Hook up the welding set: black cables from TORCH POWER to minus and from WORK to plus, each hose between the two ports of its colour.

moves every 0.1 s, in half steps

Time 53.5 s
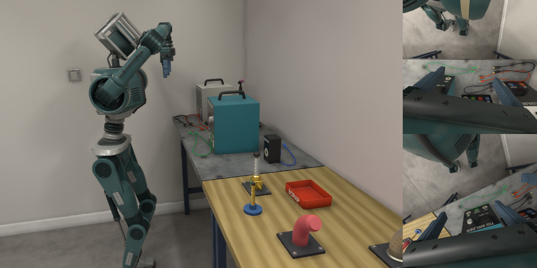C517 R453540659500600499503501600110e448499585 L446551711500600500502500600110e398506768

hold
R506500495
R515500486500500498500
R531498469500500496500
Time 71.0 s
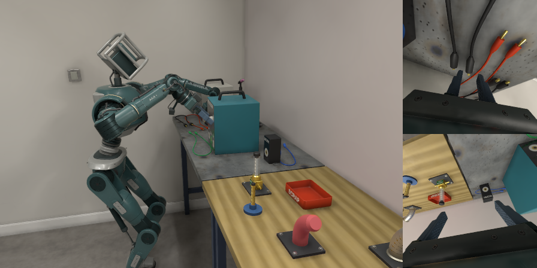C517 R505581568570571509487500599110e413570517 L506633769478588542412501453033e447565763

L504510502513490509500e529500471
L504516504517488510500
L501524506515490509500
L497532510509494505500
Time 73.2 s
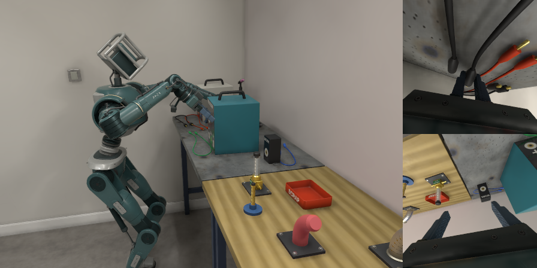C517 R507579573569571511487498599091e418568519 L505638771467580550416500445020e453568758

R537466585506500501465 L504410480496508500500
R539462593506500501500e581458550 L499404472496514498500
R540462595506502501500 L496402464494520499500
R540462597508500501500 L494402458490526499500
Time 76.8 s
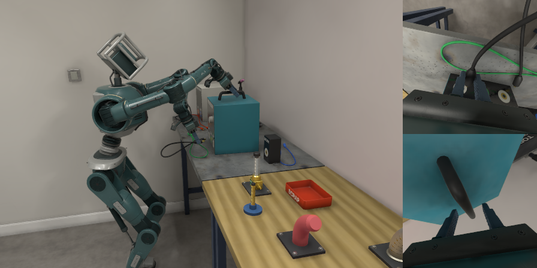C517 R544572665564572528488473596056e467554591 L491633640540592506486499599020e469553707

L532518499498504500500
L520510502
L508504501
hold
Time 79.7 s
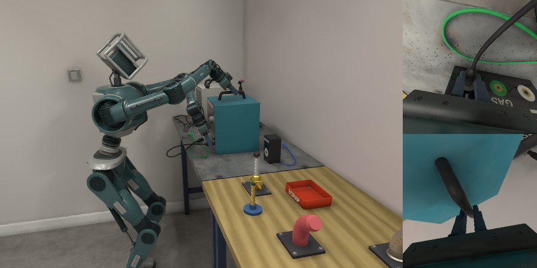C517 R544571665566569529488472595016e467554590 L505636639538592505489499599020e471558706

R496504500 L496498500
R498500500 L490498499500502498500
L488498497
hold
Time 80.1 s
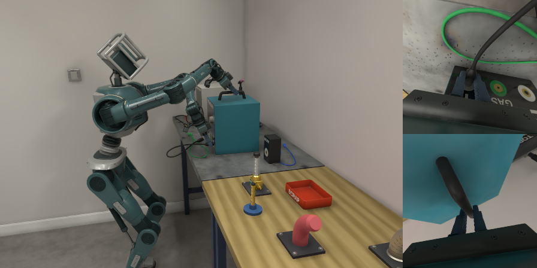C517 R544571665565571529488473595016e467554591 L505636639539592504490500599020e471558707

hold
R500500502500500504517 L488498499500500502513
hold
hold
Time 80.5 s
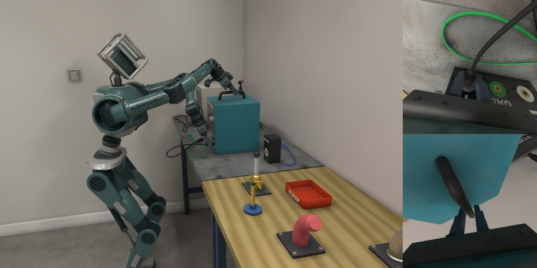C517 R544571666564571529488472595026e467554591 L504636639539592504490500599030e471558707

hold
hold
R500500498
L496494498
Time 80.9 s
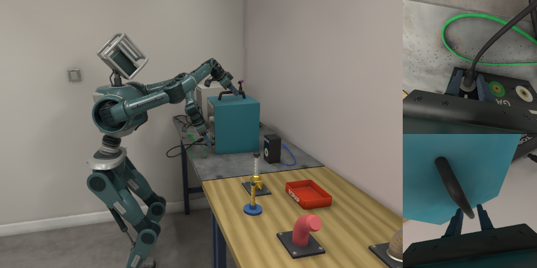C517 R544571666563572529488472595033e467554592 L503636639539592504490500599033e471558707

L490486497
L478472498
L462454498e489464507
Re498492500 L454440507500502498500e484454518
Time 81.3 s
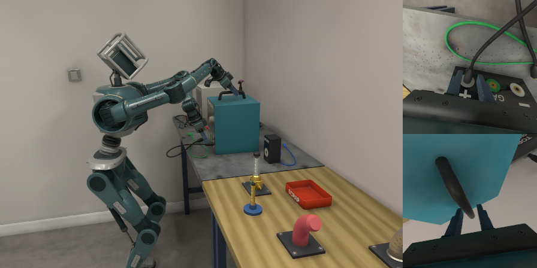C517 R544572666563572529488472595033e467554592 L499629638539592504490500599033e469553707

L456436526500504496500e482454538
R500492500 L465436550499508494500e476454561
R500482502 L475438569501510492500
R494466503 L480440580501510490500
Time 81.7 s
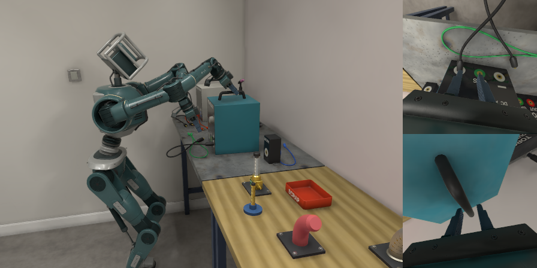C517 R544570665563572529488472595033e466552592 L491615648544590502495500600033e464543720

R486448503498498500500 L482440584501510490500
R467444507496492500500 L486440582501512490500
R439454514494486503500 L490436581501512490500e441482596
R417468516492482503500 L494434579499512490500e433488595
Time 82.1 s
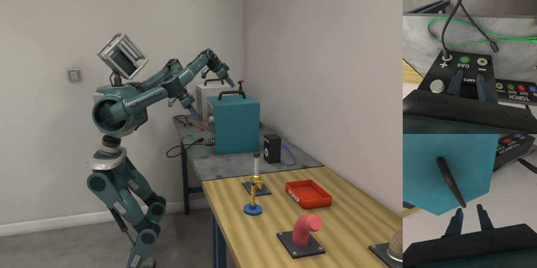C517 R537559667561573530483475595033e464547592 L488602666551586498504500600033e453539741

R403476520490478505500 L498432577499512490500
R398486520490476505500 L502430576499512488500
R396500520488474505500e492486477 L503428574499510488500
R399522516488472505500e496492476 L507428574499510490500
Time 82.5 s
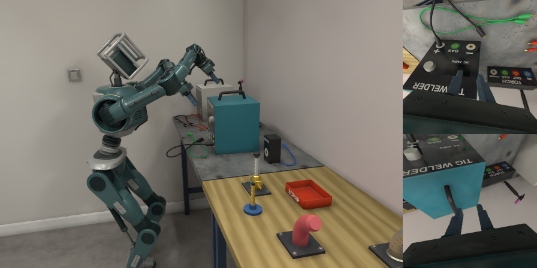C517 R515556671553577535467481593033e462543587 L489586683558581492512500599033e438541761

R405544514488472505500 L509428571499512490500
R415566511488474505500 L513430571499512488500
R423578510488474505500 L519428570499512488500
R435586509488476503500 L519432568497512490500
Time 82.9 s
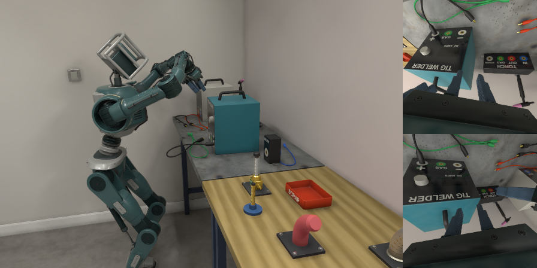C517 R496568674544582538450487585033e463546582 L492571699564576486521500598033e425548772

R448592507490478503500e511534487 L518438560497510490500
R463600508490478503500e513540493 L515448551499508490500
R479604508490480501500e514542499 L514458541499506492500
R493606509492482501500 L511470529500504496500
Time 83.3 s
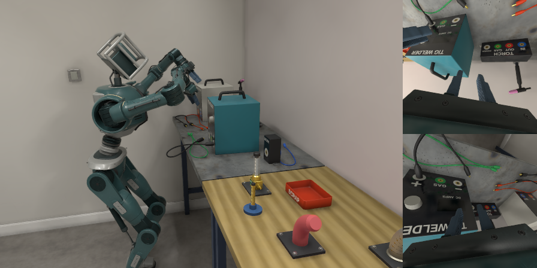C517 R487589675537585538437493577033e466555580 L495559710567571481527500596033e419553776

R499606510492484501500 L506482520500502498500
R501606510492486501500 L503490510
R503604510492486501500 L500496504500500498500
R503600510492486499500e507544511
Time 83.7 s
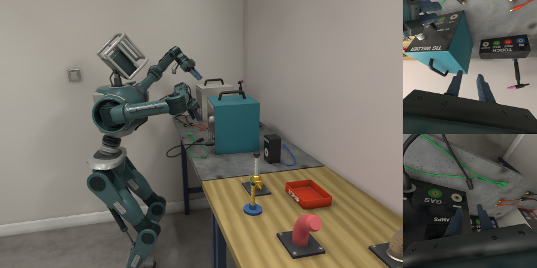C517 R487612678532587537428497569033e469567582 L496556713568571480528500596033e418554777

R505590508494488499500e505538510 Le496496500
R505574508496492500500
R505560510498494500500
R505544508
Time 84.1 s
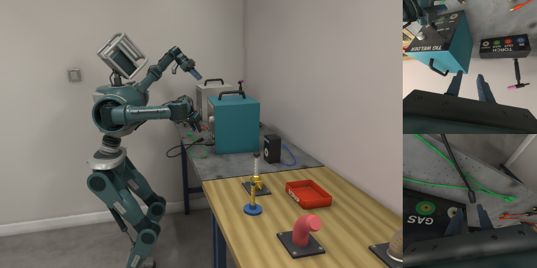C517 R488629680530588536423499564033e470574585 L496556713568570480528500596033e418553777

R507528505
R502514504
hold
hold
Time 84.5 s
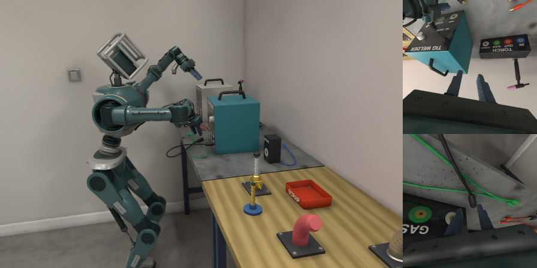C517 R489633680530588537423499564033e470577585 L496556713568570480528500596033e418553777

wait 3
R501506506498500502500
R503514514496502502500
R504528524494502505500
R505538528495502507500
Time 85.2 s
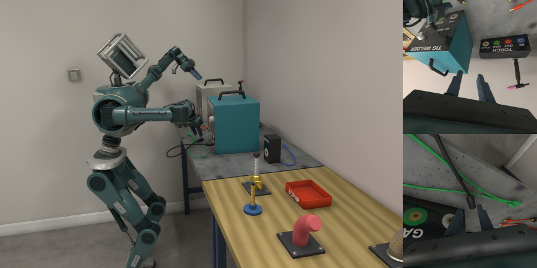C517 R489636683528590534424499565033e470578590 L496556713568570480528500596033e418553777

R506542521496502504500
R507538513
R505528508
R502518502e500502504
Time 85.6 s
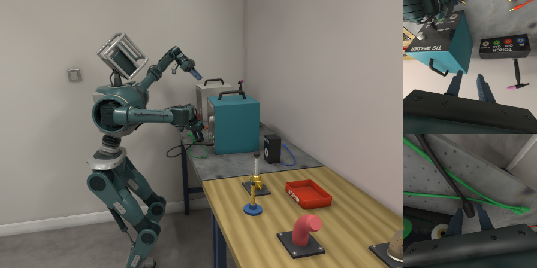C517 R491644687527591532424499565033e470583595 L496556713568571480528500596033e418553777

R500508500
hold
R500500500
R500500500498500500467
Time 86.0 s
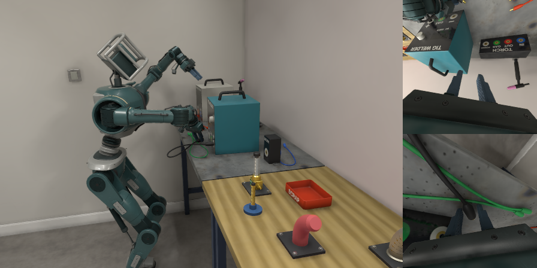C517 R491645687527591532424499565033e470582595 L496556713568570480528500596033e418554777

hold
hold
hold
hold
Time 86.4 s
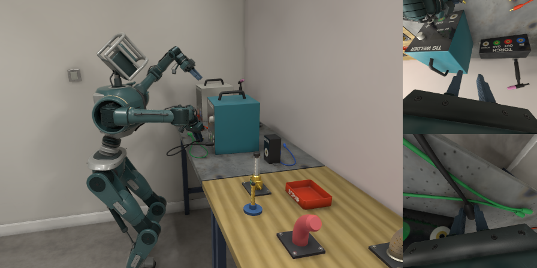C517 R491645687527591532424500565020e470582595 L496556713568570480528500596033e418554777

hold
hold
hold
R500488500
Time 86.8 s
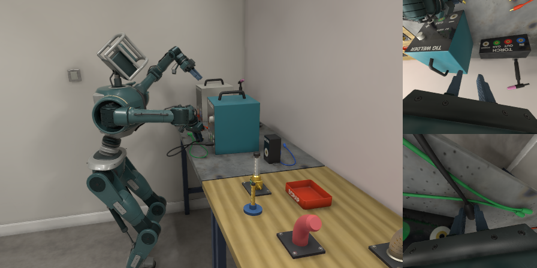C517 R491645687527591532424500565020e470582595 L496556713568570480528500596033e418554777

R498472496
R495448490
R490430483500502500500
R488428461500506500500
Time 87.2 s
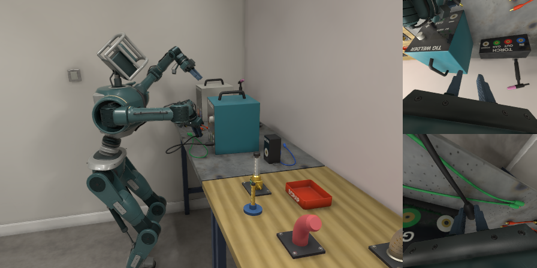C517 R489635685527591532425500566020e470577593 L496556713568570480528500596033e418554777

R484440437500512500500
R480458416500518500500e492470422
R478474402500520500500e486472417
R478482396500522500500
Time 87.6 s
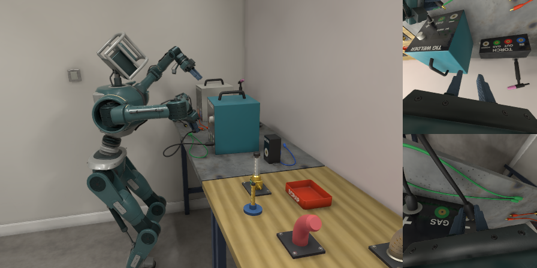C517 R485625668531591529433500574020e469570577 L496556713568570480528500596033e418553777

R478484396500524502500
R478482396500524502500
R481482393498522500500
R492486396498522500500e455488414
